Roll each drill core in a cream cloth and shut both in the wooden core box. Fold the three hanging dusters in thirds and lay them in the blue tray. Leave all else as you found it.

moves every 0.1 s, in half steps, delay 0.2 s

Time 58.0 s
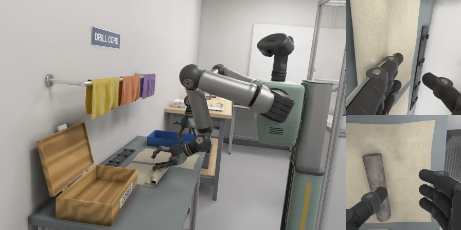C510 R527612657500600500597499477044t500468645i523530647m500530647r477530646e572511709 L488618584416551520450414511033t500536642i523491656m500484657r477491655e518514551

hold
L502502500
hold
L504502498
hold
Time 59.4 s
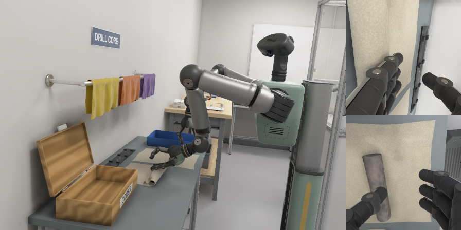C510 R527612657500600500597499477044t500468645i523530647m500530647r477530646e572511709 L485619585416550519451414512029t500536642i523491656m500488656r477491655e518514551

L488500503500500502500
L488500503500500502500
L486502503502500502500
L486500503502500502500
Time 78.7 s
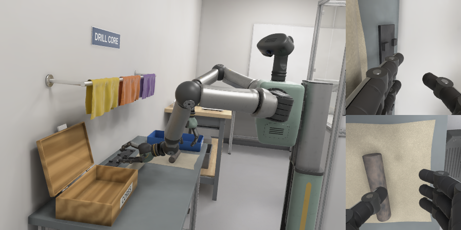C510 R527612657501600500597499477044t500468645i523530647m500530647r477530646e572511709 L448616593408533521468406508035t500536642i523491655m500483657r477491655e514529522

L502504498
L502506500
L502508500
L502508498
L502506498
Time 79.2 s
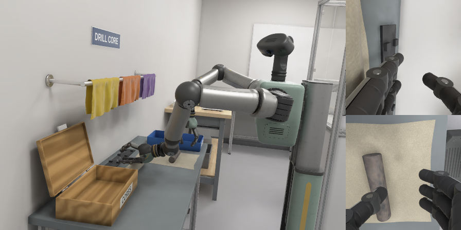C510 R527612657500600500597499477044t500468645i523530647m500530647r477530646e572511709 L448617593408533521468406508035t500536642i523491655m500483657r477491655e514530523

L502506500
L502506500
L502508500
L502508500
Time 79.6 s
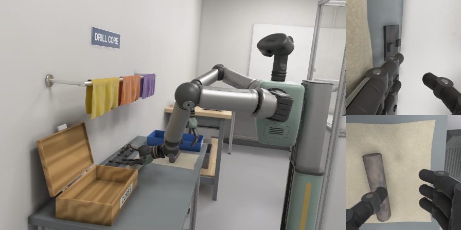C510 R527612657500600500597499477044t500468645i523530647m500530647r477530646e572511709 L448619593408533521468406508034t500536642i523491655m500484657r477491655e514531524

hold
hold
hold
hold
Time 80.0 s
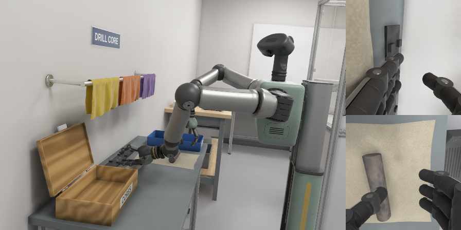C510 R527612657500600500597499477044t500468645i523530647m500530647r477530646e572511709 L448619593408533521468406508031t500536642i523491655m500487656r477491655e514531524

L502506498
L496506500
L492506502
L490506503502500502500
L488506503
L488506503500502502500
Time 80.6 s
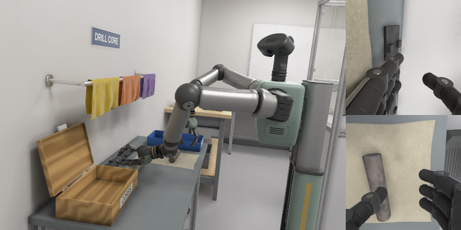C510 R527612657500600500597499477044t500468645i523530647m500530647r477530646e572511709 L446620593408534521467406508031t500536642i523491655m500487656r477491655e514532524

L490506503
L490504503500500502500
L488504501
L488506501500500504500
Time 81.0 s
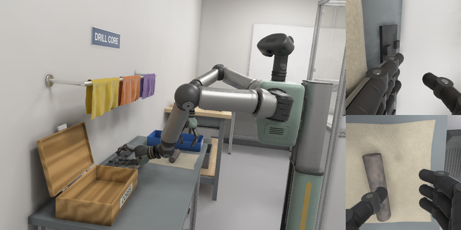C510 R527612657500600500597499477044t500468645i523530647m500530647r477530646e572511709 L443620594408533522468406508031t500536642i523491655m500487656r477491655e514532526

L488504503
L488504503
L488506503502500502500
L490504503
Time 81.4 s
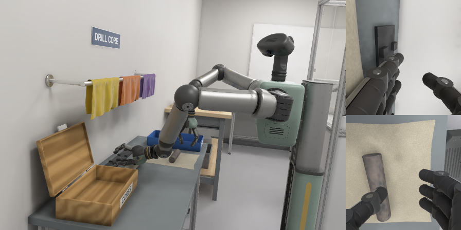C510 R527612657500600500597499477044t500468645i523530647m500530647r477530646e572511709 L440620595408532522469405508032t500536642i523491655m500486656r477491655e513533527

L490504503
L488506503500500504500
L488506503
L488504503
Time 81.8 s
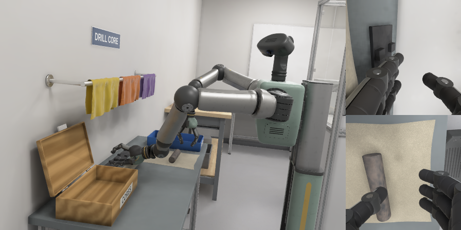C510 R527612657500600500597499477044t500468645i523530647m500530647r477530646e572511709 L437620596408532522469405507033t500536642i523491655m500486657r477491655e513534528

L488504501
L488504501502500504500
L490504503
L488506503500500504500
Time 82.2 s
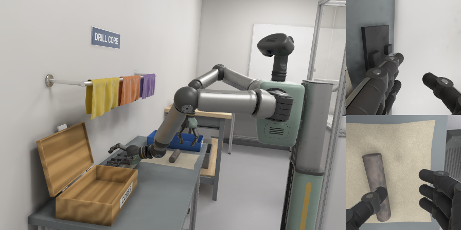C510 R527612657500600500597499477044t500468645i523530647m500530647r477530646e572511709 L433620597408531522470405507033t500536642i523491655m500485657r477491655e513535529

L488506503500500504500
L488504503
L490504501502500504500
L488504501
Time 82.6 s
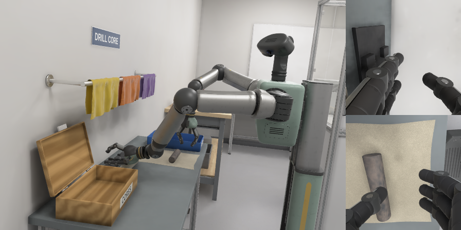C510 R527612657500600500597499477044t500468645i523530647m500530647r477530646e572511709 L430621597407530522471405507033t500536642i523491655m500485657r477491655e513536531

L488504503
L488504503500500504500
L490504501
hold
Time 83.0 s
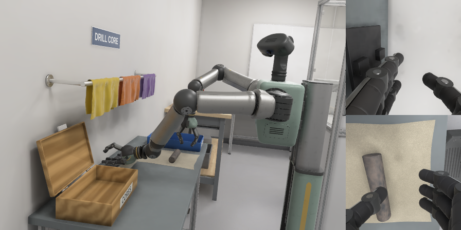C510 R527612657500600500597499477044t500468645i523530647m500530647r477530646e572511709 L427621598407529522472404507034t500536642i523491655m500484657r477491655e513538532

L502504500
hold
hold
L510482497e501496488
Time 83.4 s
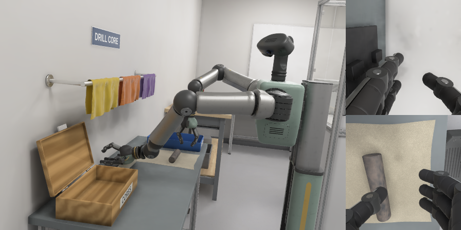C510 R527612657500600500597499477044t500468645i523530647m500530647r477530646e572511709 L425621599407529522472404507035t500536642i523491655m500484657r477491655e513539533

L520466495500500498500e500490464
L526462494499498490500e501492446
L533468492495500478500e506496436
L535470490494500474500e505492446
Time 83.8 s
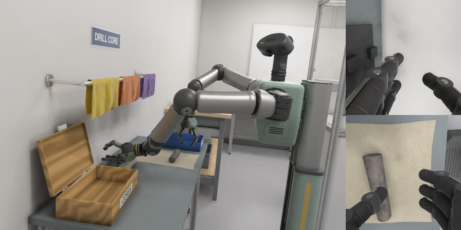C510 R527612657501600500597499477044t500468645i523530647m500530647r477530646e572511709 L428617598407531522470405507035t500536642i523491655m500483657r477491655e513537529

L522484493495500484500e501496476
L510494499498500494500
L502500500
hold
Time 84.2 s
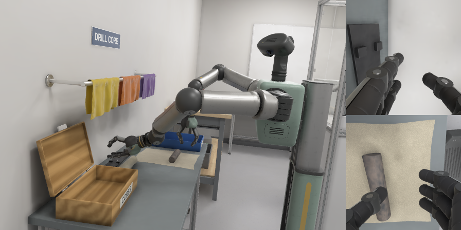C510 R527611657500600500597500477044t500468645i523530647m500530647r477530646e572511709 L433613597413544521457410510035t500536642i523491655m500483657r477491655e514535518

hold
L508490497498500494500
L516482495497500484500
L528476494495500476500
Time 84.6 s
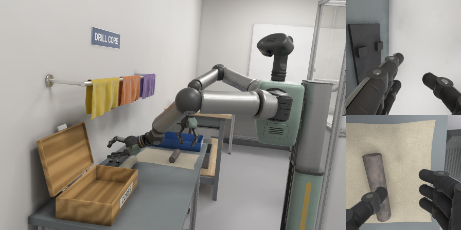C510 R527612657501600500597499477044t500468645i523530647m500530647r477530646e572511709 L433613597413545520456411511035t500536642i523491655m500483657r477491655e514535518

L537476492494500470500
L537478492492500467500
L535482492490500467500
L531486492490500465500
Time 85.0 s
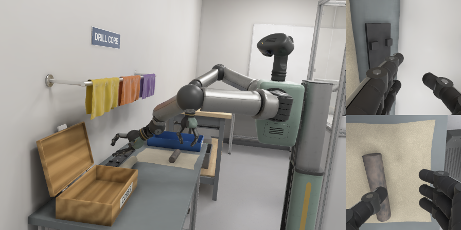C510 R527612657501600500597499477044t500468645i523530647m500530647r477530646e572511709 L440608595423561519440421514035t500536642i523491655m500483657r477491655e515532515

L526490494492498465500
L526492494492498467500
L526490494492500467500
L524490495492500469500
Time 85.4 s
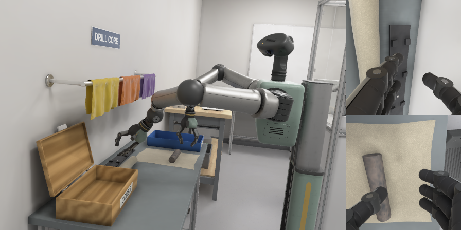C510 R527612657501600500597499477044t500468645i523530647m500530647r477530646e572511709 L446607594441580514422439518035t500536642i523491655m500483657r477491655e515527517

L522492495494498470500
L520494493494498472500
L520492495493500476500
L514494497495500484500
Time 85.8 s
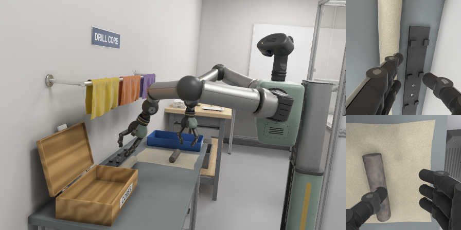C510 R527612657501600500597499477044t500468645i523530647m500530647r477530646e572511709 L451606592461592509411460520035t500536642i523491655m500483657r477491655e515524522

L506496498498500494500
hold
hold
hold
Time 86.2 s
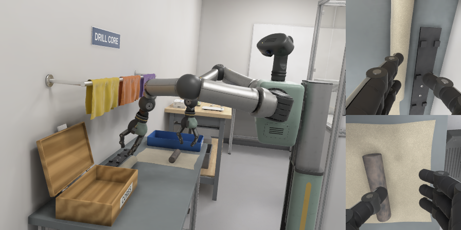C510 R527612657501600500597499477044t500468645i523530647m500530647r477530646e572511709 L454605592470595507407469521035t500536642i523491655m500483657r477491655e514523526

hold
L500498500
hold
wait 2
L502498500t500502501i500496501m500497501r500496501
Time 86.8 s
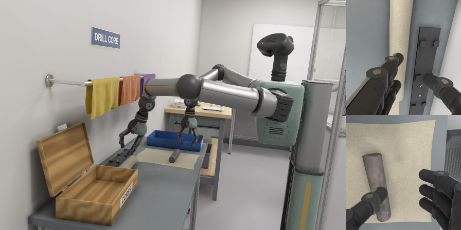C510 R527612657501600500597499477044t500468645i523530647m500530647r477530646e572511709 L453605592470595507407469521035t500536642i523491655m500483657r477491655e514523527

Lt500511504i500480502m500482501r500480502
Lt500523505i500462500m500463497r500464500
Lt500532502i500445492m500452491r500448493
Lt500529500i500458492m500464492r500452490
Lt500520498
Lt500510498i500484494m500486495r500483494
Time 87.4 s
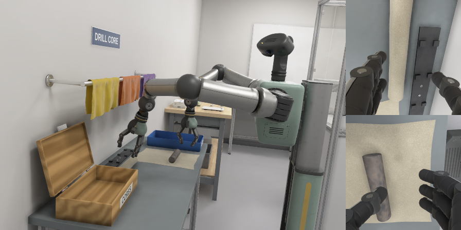C510 R527612657501600500597499477044t500468645i523530647m500530647r477530646e572511709 L453605592470595507407469521084t500555647i523458656m500453656r477459656e514523527

Li500490496m500492496
hold
L502502498t500498499i500501498m500501498r500502499
L502508498t500494499i500506499m500506499r500507499
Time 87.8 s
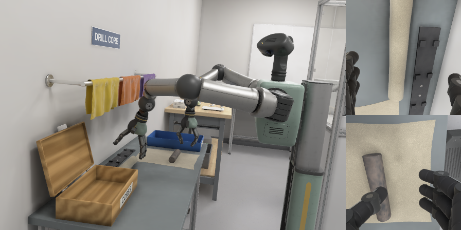C510 R527612657501600500597499477044t500468645i523530647m500530647r477530646e572511709 L453605592470595507407469521126t500574646i523429648m500428648r477427647e514523527

L502514498t500491499i500509499m500509499r500509499
L502514498t500490500i500509500m500510500r500510500
L502514500t500491500i500510500m500510500r500510500
L502516500t500492500i500511500m500510500r500511500
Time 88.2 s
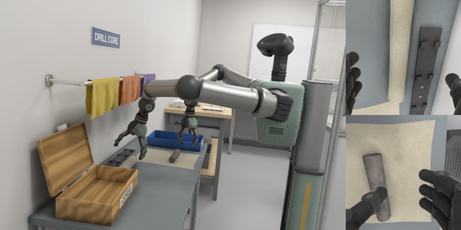C510 R527612657500600500597499477044t500468645i523530647m500530647r477530646e572511709 L453607592470595507407469521117t500569645i523434647m500434647r477434647e514524527

L502516500t500494500i500511500m500511500r500511500
L500514500t500494500i500511500m500511500r500511500
L498514500t500494499i500511500m500512500r500511500
L498516498t500493499i500512500m500512500r500512500
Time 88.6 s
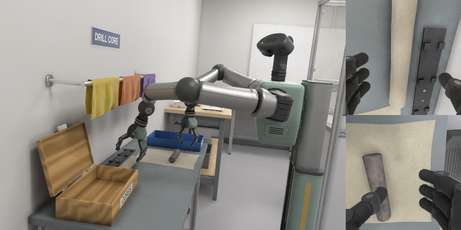C510 R527612657501600500597499477044t500468645i523530647m500530647r477530646e572511709 L453611592470595507407469521095t500559646i523446647m500446647r477446647e514526527

L500516498t500492499i500505500m500505500r500505500
L500516500t500491500i500505500m500505500r500505500
L498516500t500490500i500504500m500503500r500504500
L498516500t500494500i500501500m500501500r500501500
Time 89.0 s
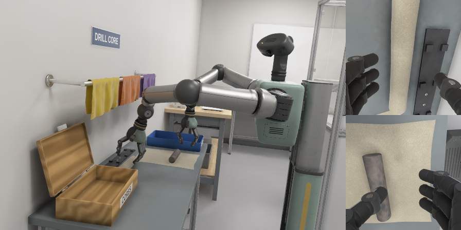C510 R527612657501600500597499477044t500468645i523530647m500530647r477530646e572511709 L452614592470595507407469521076t500552645i523458647m500459647r477458647e514528528

L498516500t500496500i500504500m500504500r500504500
L498516500t500499500i500501500m500501500r500501500
L498514500t500497500m500501500
L498514500t500496500i500502500m500502500r500502500
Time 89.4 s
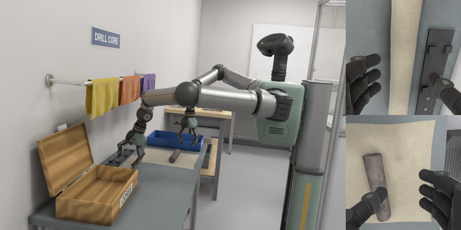C510 R527612657500600500597499477044t500468645i523530647m500530647r477530646e572511709 L451618592470595507407469521066t500544645i523461647m500461647r477461647e513530529

L498514500t500487498i500507499m500507499r500507499
L498514500t500498500i500499500m500499500r500499500
L498512500t500499500i500498500m500498500r500498500
L498512500
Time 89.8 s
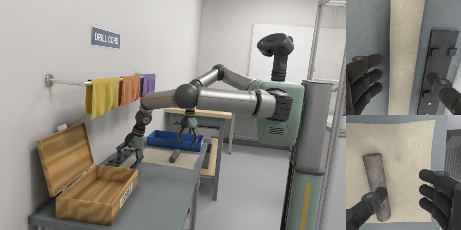C510 R527612657500600500597499477044t500468645i523530647m500530647r477530646e572511709 L450622592470595507407469521058t500540645i523464646m500464647r477464647e513532530

L500508500t500502500
hold
L502498500
hold
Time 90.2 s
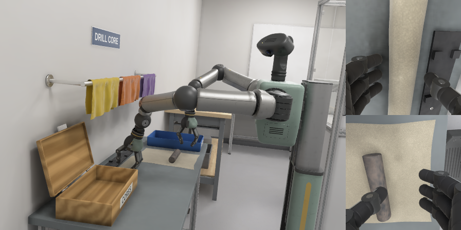C510 R527612657501600500597499477044t500468645i523530647m500530647r477530646e572511709 L450625593470595507407469521058t500539645i523462646m500462647r477462646e513534531

hold
L502500498
L500502498
L500502498
L500504500
L500504500
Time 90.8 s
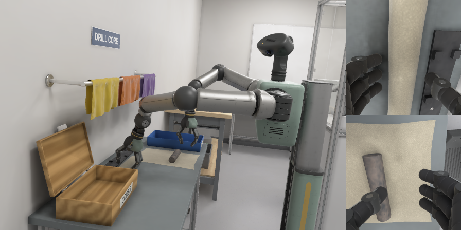C510 R527612657501600500597499477044t500468645i523530647m500530647r477530646e572511709 L449625593470595507407469521059t500540645i523462646m500462647r477462646e513534531

L502504500e499498510
L502504500
L500504500
L500504498
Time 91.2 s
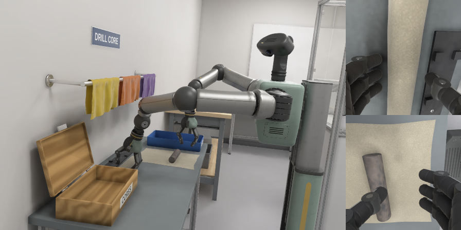C510 R527612657501600500597499477044t500468645i523530647m500530647r477530646e572511709 L449626593470595507407469521059t500540645i523462646m500462647r477462646e513535532

L502498498
hold
hold
hold
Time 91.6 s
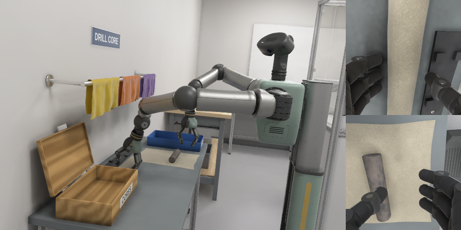C510 R527612657501600500597499477044t500468645i523530647m500530647r477530646e572511709 L449627593470595507407469521059t500540645i523462646m500462647r477462646e513534532

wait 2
Lt500499500i500501500m500501500r500501500
Lt500495500i500505500m500505500r500505500
hold
Lt500495500i500505500m500505500r500505500
Lt500495500i500505500m500505500r500505500
Lt500495500i500505500m500505500r500505500
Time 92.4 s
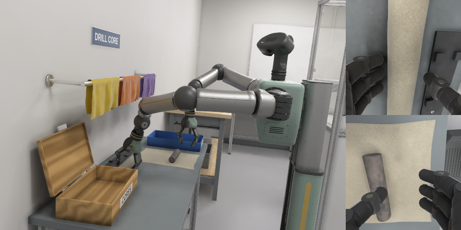C510 R527612657501600500597499477044t500468645i523530647m500530647r477530646e572511709 L449627593470595507407469521053t500537645i523465646m500466647r477465647e513534532

Li500505500m500505500r500505500
Lt500495500i500505500m500505500r500505500
Lt500495500i500505500m500505500r500505500
Li500505500m500505500r500505500
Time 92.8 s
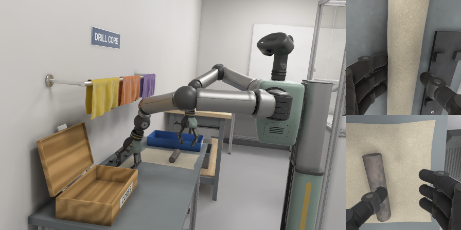C510 R527612657501600500597499477044t500468645i523530647m500530647r477530646e572511709 L449627593470595507407469521043t500532645i523471646m500471647r477471647e513534532

Lt500495500i500505500m500505500r500505500
Li500505500m500505500r500505500
Lt500498500i500505500m500506500r500506500
Lt500499500i500506500
Li500506499m500507499r500507499
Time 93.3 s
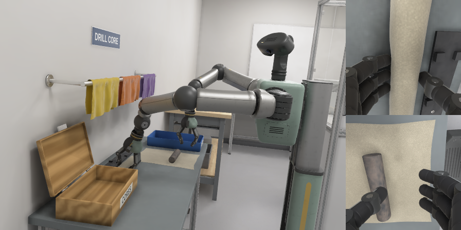C510 R527612657500600500597499477044t500468645i523530647m500530647r477530646e572511709 L449627593470595507407469521036t500530645i523475647m500475647r477475647e513534532

Li500507499m500507499r500507499
Lt500498499i500507499m500507499r500507499
Lm500507499r500507499
Lt500498499i500507499m500507499r500507499
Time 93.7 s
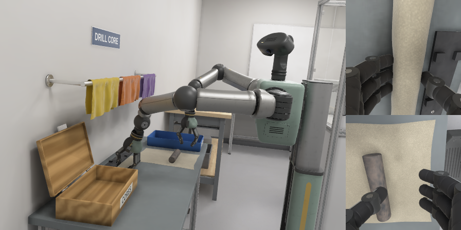C510 R527612657501600500597499477044t500468645i523530647m500530647r477530646e572511709 L449627593470595507407469521036t500533646i523479647m500479647r477479647e513534532

Lt500498499m500507499r500507499
Lt500498499i500507499m500507499r500507499
Lt500499499m500507499r500507499
Lt500499499i500507499m500507499r500507499
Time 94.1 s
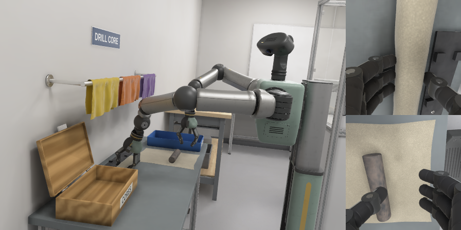C510 R527612657501600500597499477044t500468645i523530647m500530647r477530646e572511709 L449627593470595507407469521036t500537646i523482647m500482647r477482647e513535532

Lt500499499m500507499r500507499
Lt500499499i500507499m500507499r500507499
Lt500499500i500507499m500507499r500507499
Lt500499500i500507499m500508499r500507499
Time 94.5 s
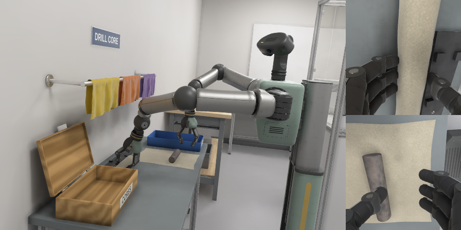C510 R527612657501600500597499477044t500468645i523530647m500530647r477530646e572511709 L449627593470595507407469521036t500540645i523486647m500486648r477487647e513535532

Lt500499500i500507499m500508499r500507499
Lt500500499i500507499m500508499r500508499
Lt500500499i500507499m500509499r500508499
Li500508499m500509498r500508499
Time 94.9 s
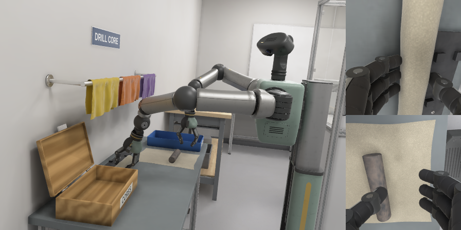C510 R527612657501600500597499477044t500468645i523530647m500530647r477530646e572511709 L449627593470595507407469521036t500544645i523490648m500490648r477490648e513535532

Lt500499500i500508499r500507499
Lt500494500i500505498m500507497r500505497
Lt500481499i500509495m500511495r500510495
Lt500470495i500514492m500516492r500515492
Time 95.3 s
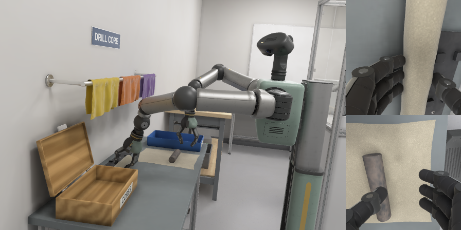C510 R527612657501600500597499477044t500468645i523530647m500530647r477530646e572511709 L449627593470595507407469521035t500548645i523494648m500495648r477495649e513535532

Lt500466494i500515492m500518491r500516492
hold
hold
hold
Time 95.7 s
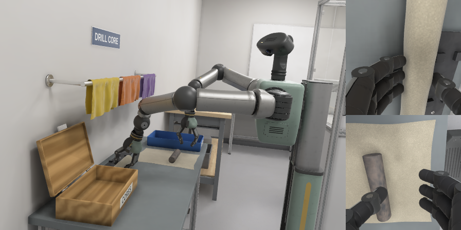C510 R527612657501600500597499477044t500468645i523530647m500530647r477530646e572511709 L449627593470595507407469521034t500547645i523495647m500495648r477495648e513535532

hold
L502498498
L502500500
hold
hold
L502500498
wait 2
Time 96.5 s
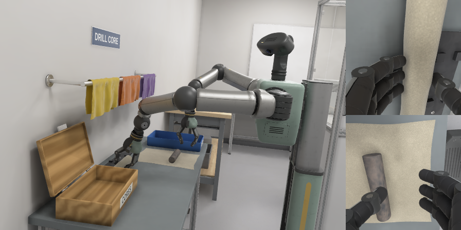C510 R527612657500600500597499477044t500468645i523530647m500530647r477530646e572511709 L449627593470595507407469521034t500547645i523495647m500495648r477495648e513535532

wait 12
L502496498
L504486498
L504472498
L506462498
L510458497
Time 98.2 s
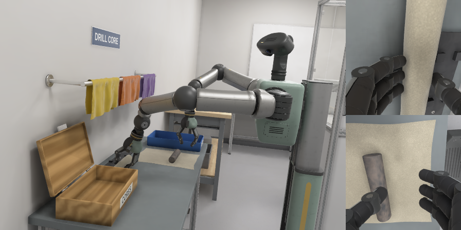C510 R527612657501600500597499477044t500468645i523530647m500530647r477530646e572511709 L449626593470595507407470521034t500547645i523495647m500495648r477495648e513534532

L516460495500500504500r500517491
L518462493502498506500
L519460491502498508500
L521460489502498508500
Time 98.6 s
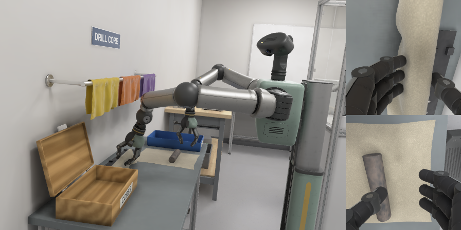C510 R527612657501600500597499477044t500468645i523530647m500530647r477530646e572511709 L451619592469595507408468521034t500546645i523495647m500495648r477495648e513531529

L523462491
L521464491502498506500
L520464493
L520466493500500506500
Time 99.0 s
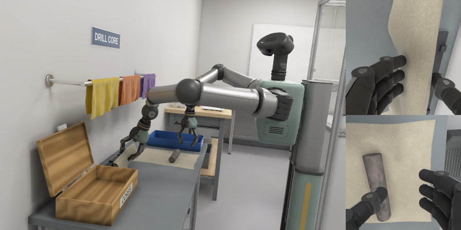C510 R527612657501600500597499477044t500468645i523530647m500530647r477530646e572511709 L455612590465593508409464519034t500546645i523495647m500495648r477495648e514527523

L518466493500500506500
L519470491500498504500
hold
L504490498502500502500
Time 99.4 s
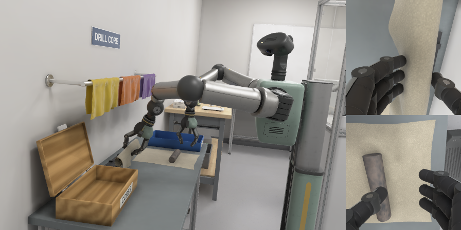C510 R527612657501600500597499477044t500468645i523530647m500530647r477530646e572511709 L459606589461592508410460518034t500546645i523495647m500495648r477495648e515524518

hold
hold
hold
L504494500
